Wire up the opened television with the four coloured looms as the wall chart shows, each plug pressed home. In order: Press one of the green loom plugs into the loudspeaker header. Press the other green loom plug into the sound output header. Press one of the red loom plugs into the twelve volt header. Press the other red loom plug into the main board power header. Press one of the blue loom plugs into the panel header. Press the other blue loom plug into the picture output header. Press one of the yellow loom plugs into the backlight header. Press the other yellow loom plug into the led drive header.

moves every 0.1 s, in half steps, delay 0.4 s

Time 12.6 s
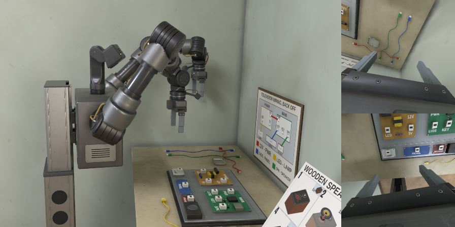C512 R509600634500600500525500403110e498506573 L538580741500600500475500597110e476520730

hold
R500498500 L500498500
R500492500e500492500 L500492500e500492500
R500482500e500482500 L500482500e498482501
R500474500e500472500 L500472500e500472503
R499466498e500466500 L497466500e501466502
R499460498e500460500 L499460498e500460500
R500452500e499456498 L500452500e501456494
R500446500e496454498 L500446500e504456488
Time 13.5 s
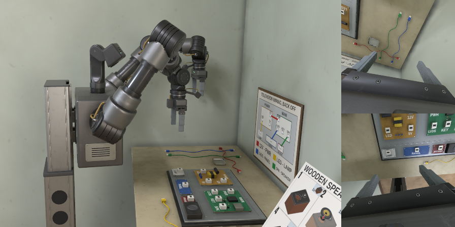C512 R509598635500600500525500403110e498504573 L538578741500600500475500597110e476518730

R500448500e496456498 L500448500e503458490
R498454501e498456501 L500454500e502458496
R498460501e501458502 L500460500e500458500
R500460500e500458500 L500460500e500458500
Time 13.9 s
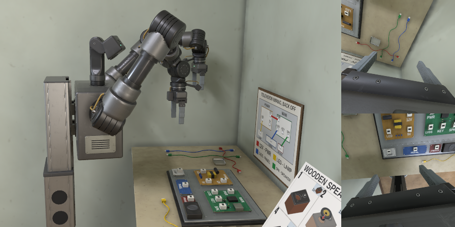C512 R509589634500600500525500403110e497496573 L538569741500600500475500597110e476509729

R500458500e500458500 L500458500e500458500
R500456500e500458500 L500456500e500458500
R500458500e501458502 L500458500e500458500
R500458500e500458500 L500458500e500458500
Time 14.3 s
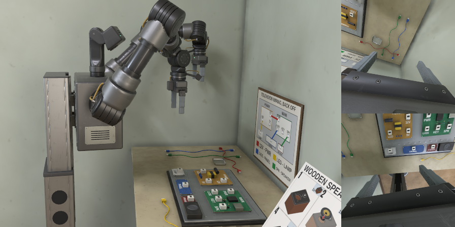C512 R509579634500600500525500403110e497486573 L538559741500600500475500597110e476500728

R500460500e500458500 L500458500e500458500
R500458500e500458500 L500456500e500456500
R499456498e500458500 L500454500e498456501
R499456498e500456500 L500456500e498456501
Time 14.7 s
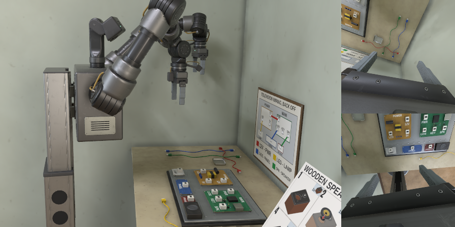C512 R509570634500600500525500403110e497477573 L538550741500600500475500597110e476491728

R500456500e500458500 L500458500e500458500
R500456500e500458500 L500458500e500458500
R500456500e500456500 L500456500e500456500
R500458500e500456500 L500456500e500456500
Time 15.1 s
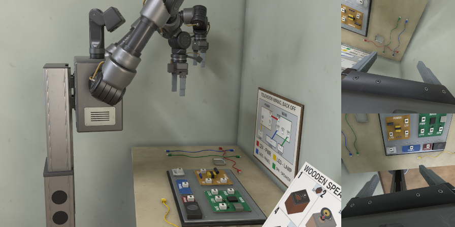C512 R509561634500600500525500403110e497468573 L538540741500600500475500597110e476482728

R498456501e500456500 L499454498e498456501
R498456501e500456500 L499456498e498456501
R500458500e500458500 L498458501e500458500
R500458500e500458500 L498458501e500458500
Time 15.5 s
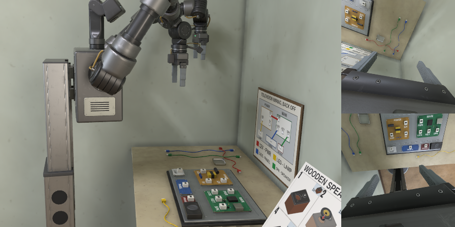C512 R509551634500600500525500403110e497458573 L538531741500600500475500597110e476472728

R500458500e500458500 L500458500e500458500
R500458500e500458500 L500458500e500458500
R500458500e500458500 L500458500e500458500
R499462498e503460500 L500462500e498458504
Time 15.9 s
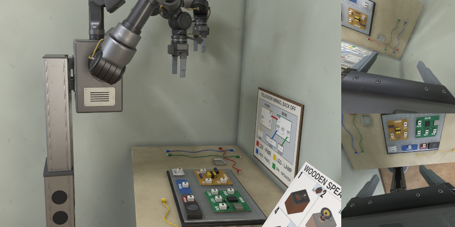C512 R509543635500600500525500403110e497449573 L538523741500600500475500597110e476463728

R499470498e507462503 L500470500e496460512
R500478500e505470504 L500478500e496470512
R500486500e501484502 L500486500e499484506
R500494500
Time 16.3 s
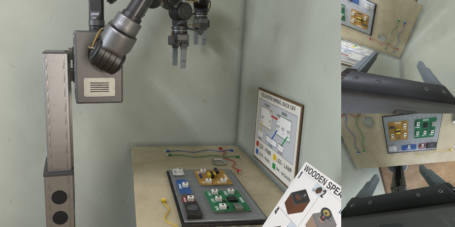C512 R509533635500600500525500403110e497440573 L538513741500600500475500597110e476454728

hold
hold
hold
hold
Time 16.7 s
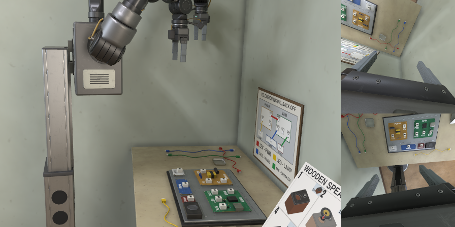C512 R509528634500600500525500403110e498434574 L538508741500600500475500597110e476447730

B500500499
B499500494
B498500485
B496500476
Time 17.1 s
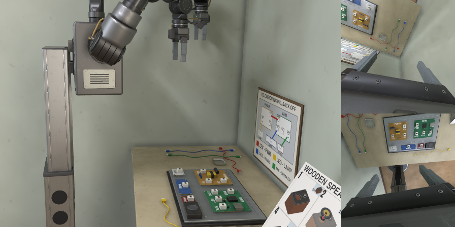C512 R509528634500600500525500403110e498434573 L538508741500600500475500597110e476447730

L500498493 B494500467
B493500458
B492500449
R498500497 L500498497 B491500443
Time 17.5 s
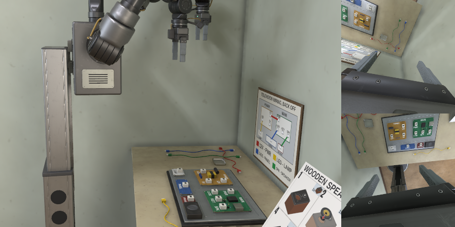C512 R509528632500600500523500403110e496434572 L541508738500600500477500597110e477447728

R499500498 B490501436
B489501432
B488501427
B487501423
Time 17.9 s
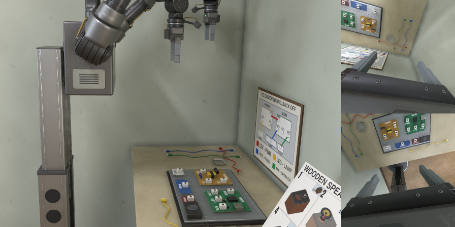C512 R504528618500600500509500400110e485434562 L550508718500600500491500600110e485447719

R496498498 L496498498 B487501421
B487501419
B487501418
B487501419
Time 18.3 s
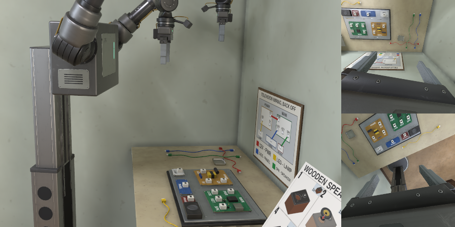C512 R494528598500600500488500401110e464434547 L560508686500600500512500599110e496448701

B487501420
L498498501 B487501423
B488501427
B489501432
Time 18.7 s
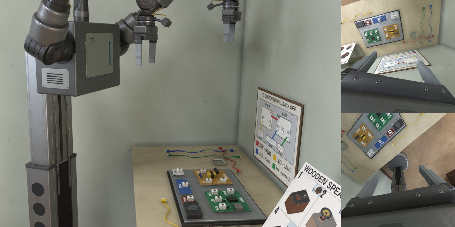C512 R476528579500600500464500407110e435434537 L562508648500600500536500593110e504448679

B490501437
B491501444
L502500503 B492501452
B493500459
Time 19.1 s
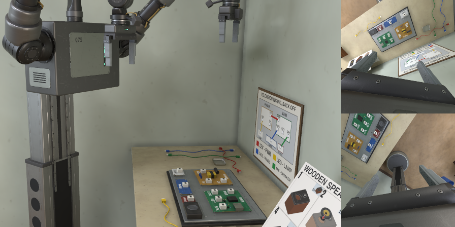C512 R456528565500600500444500417110e406434534 L555507613500600500556500583110e506448655

R502500503 L502500503 B494500467
L502500503 B496500476
B498500485
R506500501 L505502504
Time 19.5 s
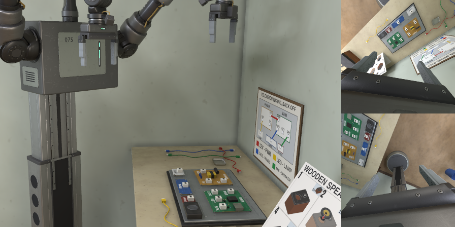C512 R440528558500600500431500427110e384434536 L546507589500600500569500572110e504448638

hold
R503500500
hold
L496498501
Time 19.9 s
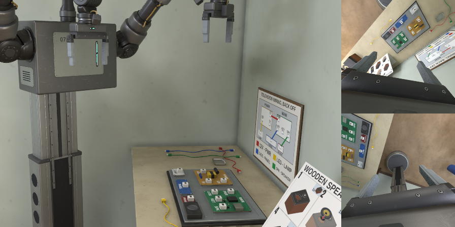C512 R434528556500600500427500432110e375434538 L541507581500600500573500568110e502447631

hold
hold
hold
hold
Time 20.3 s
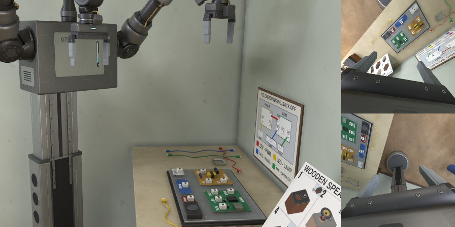C512 R435528556500600500427500432110e375434538 L542508581500600500573500568110e503447631

L498512514501512504460
L492526530500524510460e522490548
L487540548498536514460e533488572
L485550562498548518460e542498578
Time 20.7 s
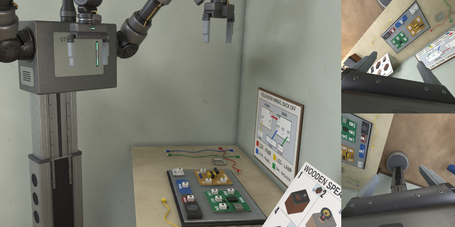C512 R434528556500600500427500432110e375434538 L542508581500600500573500568110e503447631

L482562571495554521460e552510585
L481570577493552522460
L480572580492548520500e558534589
L479570578493544517500e557544585
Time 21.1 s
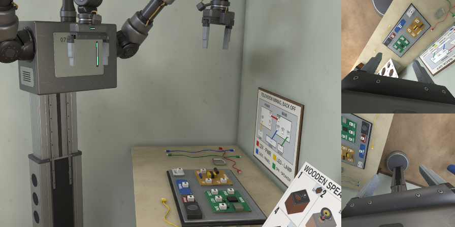C512 R434528556500600500427500432110e375434538 L540513587494600501583505555084e507446640

L477572579493542517500e552550581
L476572580491538519500e548556579
L477570579490536517500e545564578
L480572580490536514500e538564576
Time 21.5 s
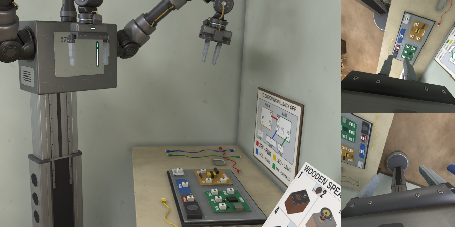C512 R435528556500600500427500432110e375434538 L536529605478598501596521516030e519450659

L480572580490534514500
L479572578489532515500e525568570
L479570578488530514500e519570569
L479572581488530514500e511562565
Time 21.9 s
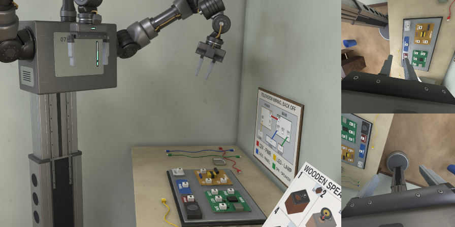C512 R434528556500600500427500432110e375434538 L531545622467594502593533486030e529463677

L477572579488530514500e508562563
L478572577488530514500e506572561
L479570578488528514500e501570560
L479572578485528513500e495566555
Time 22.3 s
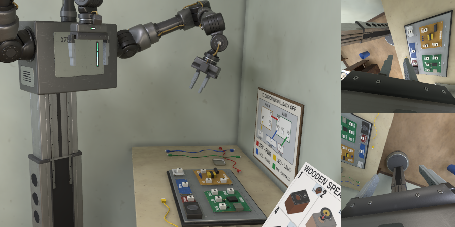C512 R435528556500600500427500432110e375434538 L526561639458591503583540461030e535477692

L481572577485528513500e492562555
L479572578485528513500e489566547
L479572578483528514500e487562544
L478572577480528514500e483558541
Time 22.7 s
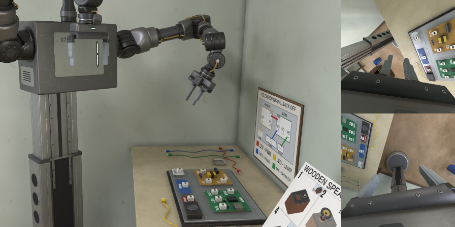C512 R435528556500600500427500432110e375434538 L522576656449586504568543440030e536492706

L479572578480528514500e484552536
L479572578480528514500e484548526
L479572578479528515500e488540518
L481572577478528513500e492532510
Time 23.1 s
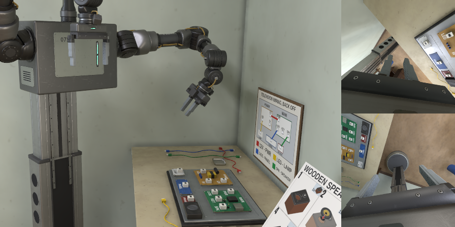C512 R434528556500600500427500432110e375434538 L517592673441581505549540422030e533505716

L481572574476528514500e497532500
L480574575474528516500
L480574575473528517500
L481572574471528515500e508550477
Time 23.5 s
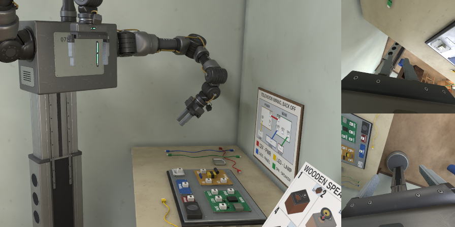C512 R434528556500600500427500432110e375434538 L513606687434575505530533410030e530515723

L481576577473524514500e502564479
L480576575479518512500e498568477
L481568564486512508500
L485558552
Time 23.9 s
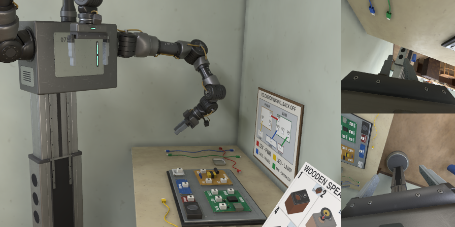C512 R434528556500600500427500432110e375434538 L508624706426567506505514401030e531523720

L491542536499502498500
L493530522
L497516510
hold
